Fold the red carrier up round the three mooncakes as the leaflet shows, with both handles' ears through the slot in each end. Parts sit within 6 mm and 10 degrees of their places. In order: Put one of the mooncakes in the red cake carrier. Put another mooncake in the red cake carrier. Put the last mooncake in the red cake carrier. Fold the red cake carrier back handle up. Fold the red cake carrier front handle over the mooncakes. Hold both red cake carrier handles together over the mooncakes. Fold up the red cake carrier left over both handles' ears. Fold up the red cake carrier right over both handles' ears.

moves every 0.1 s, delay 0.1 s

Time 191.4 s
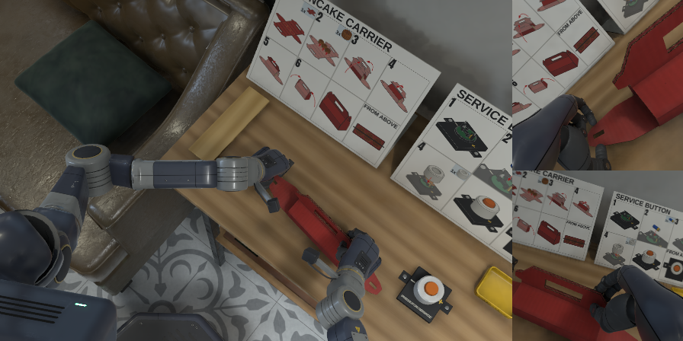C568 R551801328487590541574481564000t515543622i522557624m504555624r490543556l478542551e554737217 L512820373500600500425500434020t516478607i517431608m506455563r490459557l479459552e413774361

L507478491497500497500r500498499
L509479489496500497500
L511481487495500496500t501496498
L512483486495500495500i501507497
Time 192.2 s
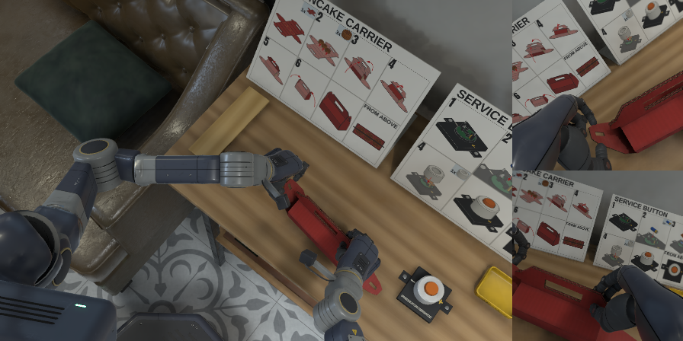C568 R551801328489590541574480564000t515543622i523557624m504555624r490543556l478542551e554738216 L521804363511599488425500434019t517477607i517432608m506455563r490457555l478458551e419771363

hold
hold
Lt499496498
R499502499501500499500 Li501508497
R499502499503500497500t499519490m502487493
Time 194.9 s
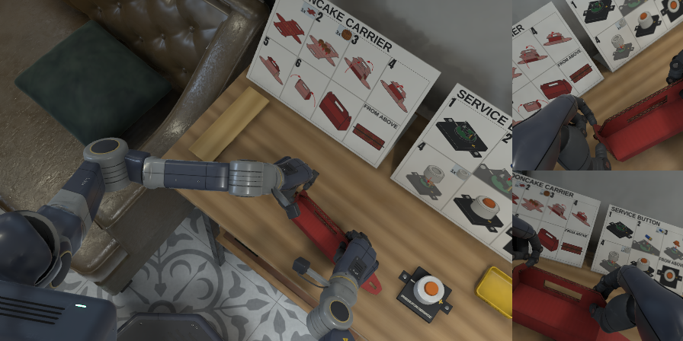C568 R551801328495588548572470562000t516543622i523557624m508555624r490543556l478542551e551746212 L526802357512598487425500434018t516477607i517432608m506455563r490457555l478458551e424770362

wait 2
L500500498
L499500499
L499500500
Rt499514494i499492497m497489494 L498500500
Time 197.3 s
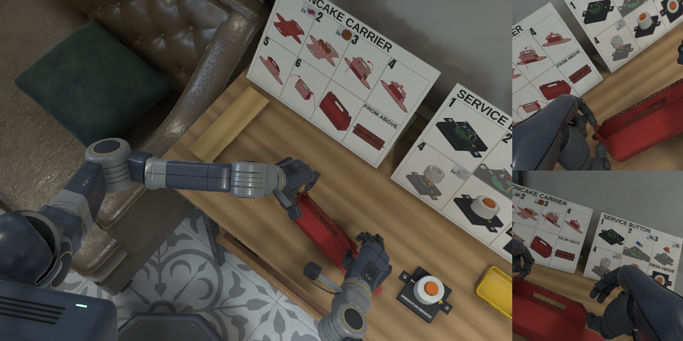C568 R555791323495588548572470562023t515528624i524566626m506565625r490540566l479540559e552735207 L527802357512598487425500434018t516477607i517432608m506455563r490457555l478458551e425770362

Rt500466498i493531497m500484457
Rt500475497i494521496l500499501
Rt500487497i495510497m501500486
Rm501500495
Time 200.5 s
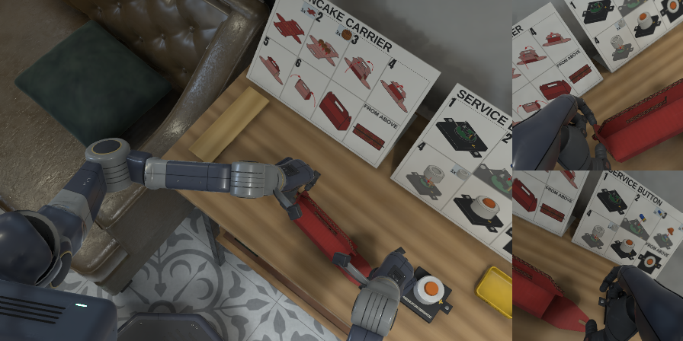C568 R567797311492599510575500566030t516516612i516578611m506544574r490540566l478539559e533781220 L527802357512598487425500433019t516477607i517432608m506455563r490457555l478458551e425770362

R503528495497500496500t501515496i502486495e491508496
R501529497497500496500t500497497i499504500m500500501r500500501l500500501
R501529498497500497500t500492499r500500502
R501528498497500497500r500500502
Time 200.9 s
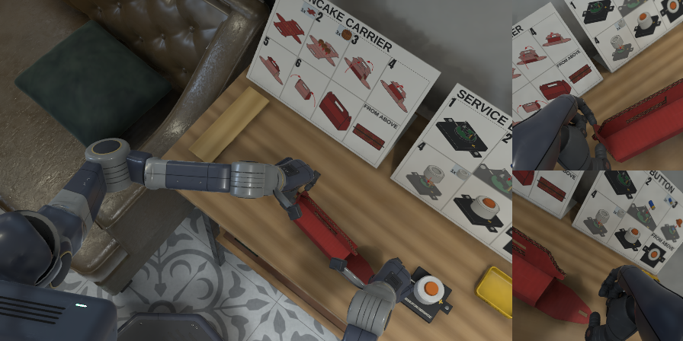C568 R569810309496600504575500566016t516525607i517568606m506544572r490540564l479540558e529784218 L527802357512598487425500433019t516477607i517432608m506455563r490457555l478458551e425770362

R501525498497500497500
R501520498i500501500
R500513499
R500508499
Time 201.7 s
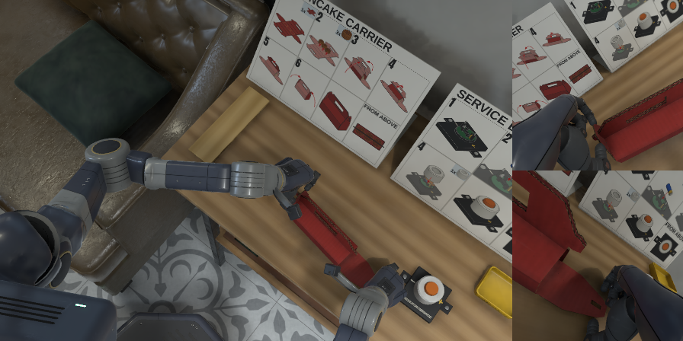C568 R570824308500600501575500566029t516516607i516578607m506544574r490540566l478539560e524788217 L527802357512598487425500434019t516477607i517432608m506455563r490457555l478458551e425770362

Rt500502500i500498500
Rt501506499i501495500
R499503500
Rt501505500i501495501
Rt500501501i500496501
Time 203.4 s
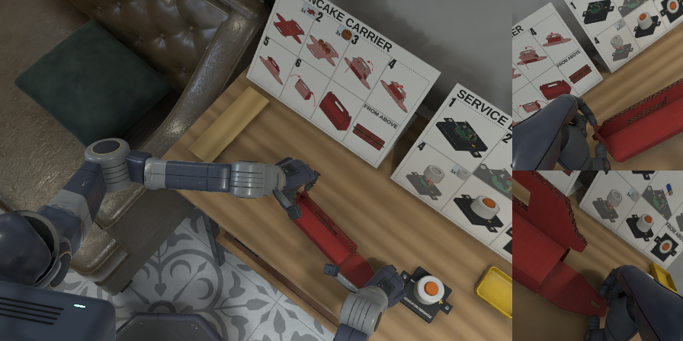C568 R570824308500600501575500566019t516522607i517568608m506544569r490540562l479539556e524788218 L527802357512598487425500434018t516477607i517432608m506455563r490457555l478458551e425770362

hold
R499499500m501500497r500501497l500501498
R499495500e505496500 L499502499
R499488501t501510496m500500497r500501498l500501498 Lt500496498i502508497
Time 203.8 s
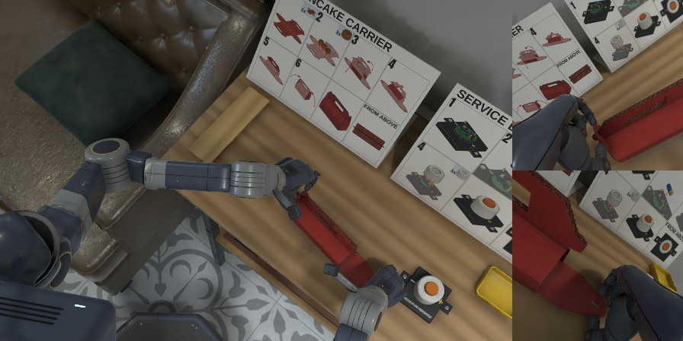C568 R570824308500600500575500566019t516522607i517569608m506544566r490540559l479540553e524788218 L527802357512598487425500434019t516477607i517432608m506455563r490457555l478458551e425770362

R497483501t501506497i502491496m500501498r500501498 Lt500495498i502509496
R495480503501500501500t500504498i501493497m500501498l500501499 Lt500493497i502510495
R494478506502500502500r499501499l500501499 Lt500492497i502511495
R492477509503500503500t500505498i501492497r499502499 Lt500491496i502512494
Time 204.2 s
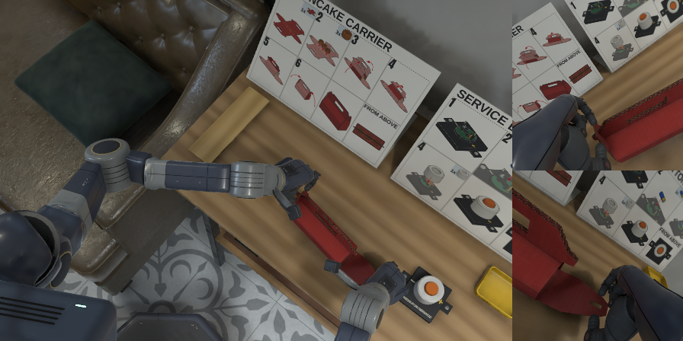C568 R569816309499600502575500566020t516522607i517568608m507545563r490541556l478541551e526786218 L527802357512598487425501433019t516477607i517432608m506455563r490457555l478458551e425770362

R490478511504500503500t501506497i502490496 Lt500490496i502513494
R488481512505500504500t501508497i502489496
R487483513505500505500t501507497i502490496
R487486513505500505500t500504497i501493497e506496507
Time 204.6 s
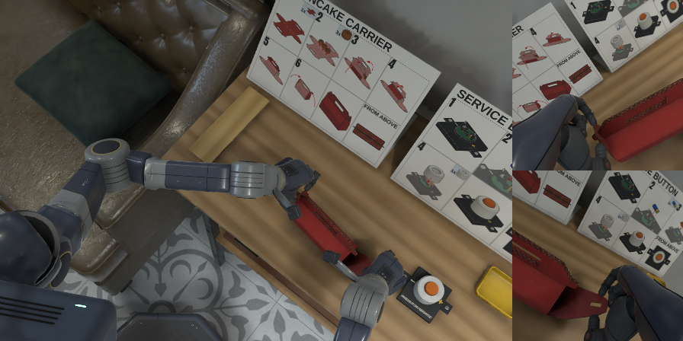C568 R564807314493599508575500566019t516522607i517568608m507545562r490543556l478542551e529784221 L527802357512598487425501434018t516477607i517432608m506455563r490457555l478458551e425770362

R487490513505500504500e504497506
R489493511504500503500t500503498
R491495509503500503500
R492497508 L499501500
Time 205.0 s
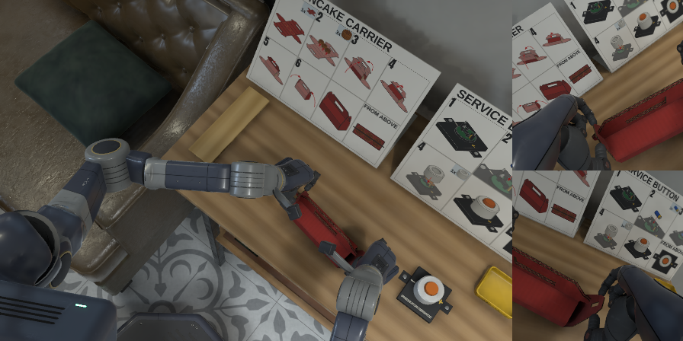C568 R559803320488598514575500566019t516523607i517568608m507545562r490543556l478542551e530783223 L527802357512598487425501434018t516477607i517432608m506455563r490457555l478458551e425770362

R493498507t500504498i501492497 L499500500
R493498507t500505498i501491497
R493498507t500506497i502490496
R495499504t500508497i502489496
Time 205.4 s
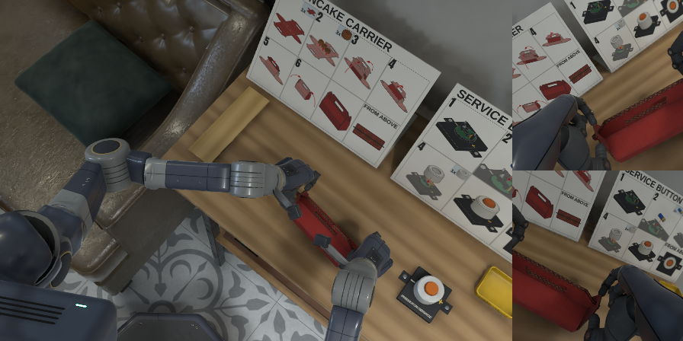C568 R556802324487598515575500566018t516523607i517568608m507545562r490543556l478542551e531783226 L527802357512598487425500434018t516477607i517432608m506455563r490457555l478458551e425770362

R497499501501500500500t500509496i502488495
Rt500510496i502487494 L500500499
R499500500
hold
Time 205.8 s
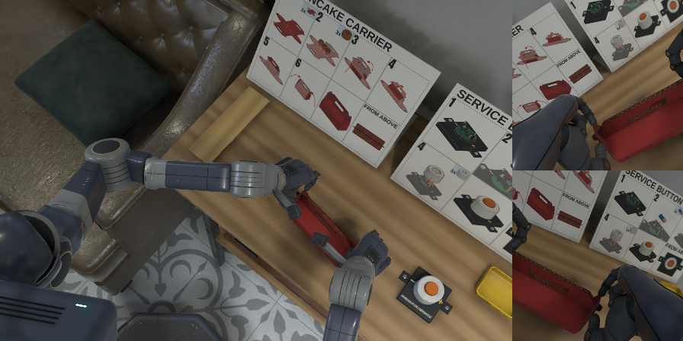C568 R555802324487598516575500566018t516523607i517568608m507545562r490543556l478542551e530783227 L527802357512598487425500434018t516477607i517432608m506455563r490457555l478458551e425770362

hold
Rt500508497i502489495 Lt500492498i502511495
Rt500504498i501495498 L499500499t500497499i501505498
Rt500499500i500501500 Lt500501500i500499500
Rt500498500i500502500 Lt500502500i500498500
Rt500496500i500503500 Lt500504500i500497500
Rt499495500i499504500 Lt499505500i499496500
Rt498491504i498511502m500499504r500499504l500499503 Lt499509504i498489503m500501504r500502504l500501503
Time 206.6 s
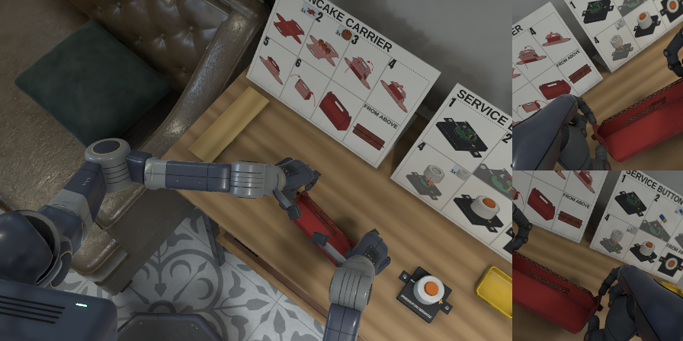C568 R555802325486598516575500566022t516520607i517570608m507545562r490543556l478542551e530783227 L527802357512598487425500434023t516480607i517429608m506455563r490457555l478458551e425770362

Rt498488511i498514510m500499506 Lt499511510i499489508m500502507r500501503
Rt499492509i499511509m500500507r500498507l501498506 Lm500502507r500502506l501502506
Rt499496504m500500506 Lt499504505i499495506m500500506r500501503l500501504
Rt499500501i500501501m500500505r500501503l500500503 Lm500499504l500500503
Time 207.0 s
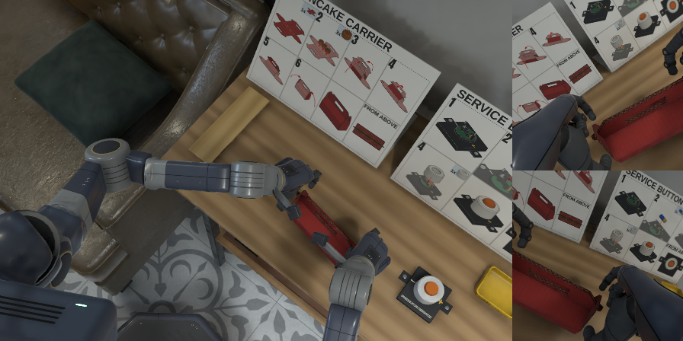C568 R555802325486598516575500566041t514508617i515585618m507544569r490541562l478540556e530783227 L527802357512598487425500434039t514491616i516417616m506457570r490459561l478460556e425770362

R499499499t501500500m499500504r500500502l500500502 Lt500500501m500499503r500500502l500500502
Rr500500502 Lt501500500
Rm500500501 Lm500500501r500500502
R500499499l501500501 L499499500i501500500r500500502l501500501
R503493495r500499501 L496493504r500500502
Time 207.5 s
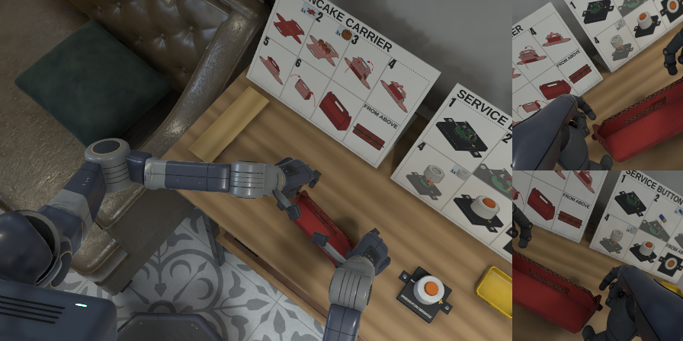C568 R555802324486598516575500566041t515509617i515585618m506544574r490541565l478539559e530783227 L527802357512598487425500434041t515491617i514415618m506456574r490459563l478460558e425770362

R507486490t500499502i500502504 L491485508t500501502i500498503r500500502
R507481484501500500500t500494506i500506507 L485481509499500499500t500506507i500493507l500501501
R505480479503500501500t499492507 L480480509498501497500t500507507r500501501e479499505
R503478470507500502500t497494504i500505503 L471477507497501493500i500495503e466504502
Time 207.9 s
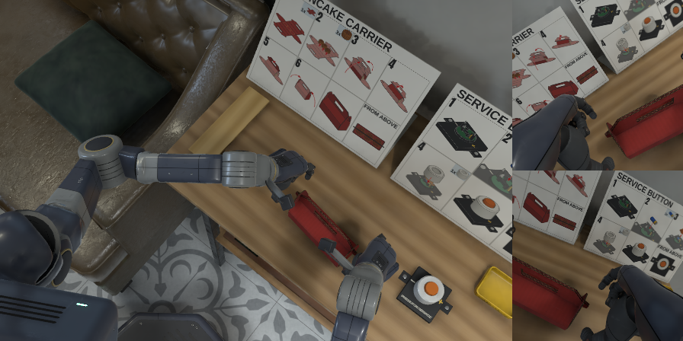C568 R558796319486598517575499566048t515504621i515590624m506544574r490540566l479539559e531782224 L522796360514598486425501434048t515496622i515409624m506457574r490459566l479461559e421769363

R500475462511499502500t500497502 L462474505496501489500t502503501e454512495
R498473458512499503500t502499500 L457473504495501487500t502502500e450516488
R498473458512499503500t502499500 L457474504495501487500t500502500e452516483
R499478464510499502500 L465478503496501490500
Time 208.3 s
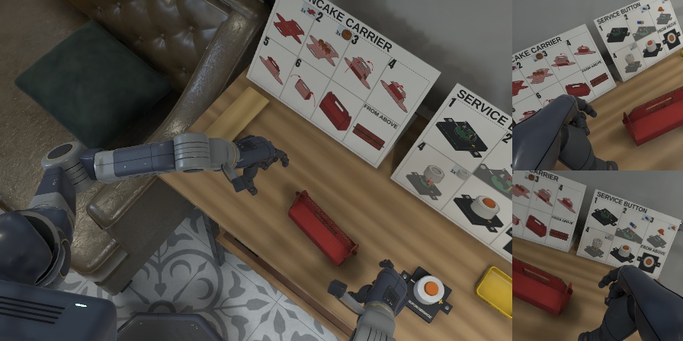C568 R558786305483594531575492566054t515500624i515594625m506544574r490540566l479539559e524787213 L508786363528594480425508434053t516500624i515406625m506457574r490460566l479461560e403773361

R500484473507499502500 L474484502497501493500
R500491485504499502500 L486491501498501496500
L495497501
R499500500500500500500 L499500500
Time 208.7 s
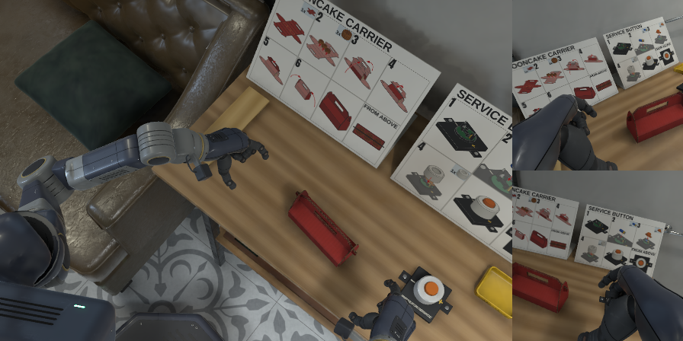C568 R558779294481589542574486565054t515499624i515594625m506544574r490540566l479539559e517790207 L497779364539589476426515435055t515501624i515406625m506457574r490460566l479461560e390778355

hold
hold
hold
hold
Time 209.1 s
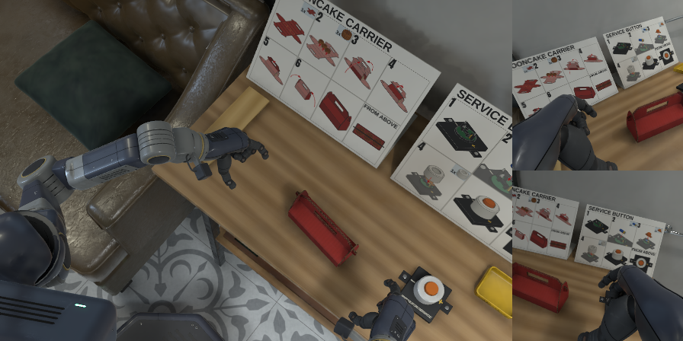C568 R558779294481589542574486565054t515499624i515594625m506544574r490540566l479539559e517790207 L497779364538589476425514435055t515501624i515406625m506457574r490460566l479461560e390778355

hold
hold
hold
hold
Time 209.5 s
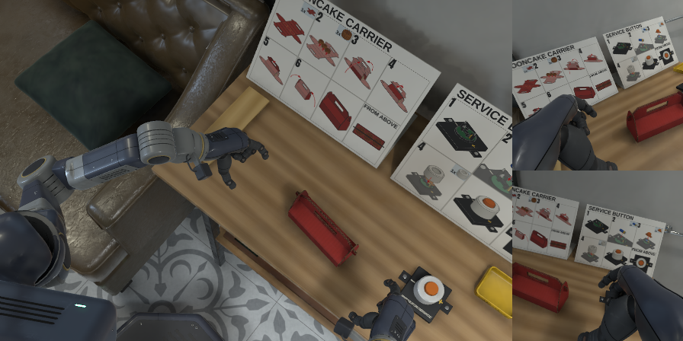C568 R558779294481589541574486565054t515499624i515594625m506544574r490540566l479539559e517790207 L497779364538589476425514435055t515501624i515406625m506457574r490460566l479461560e390778355

hold
hold
hold
hold
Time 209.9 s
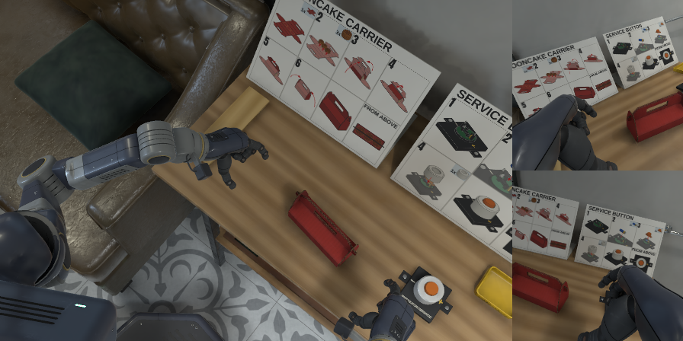C568 R558779294481589541574486565054t515499624i515594625m506544574r490540566l479539559e517790207 L497779364538589476425514435055t515501624i515406625m506457574r490460566l479461560e390778355

done
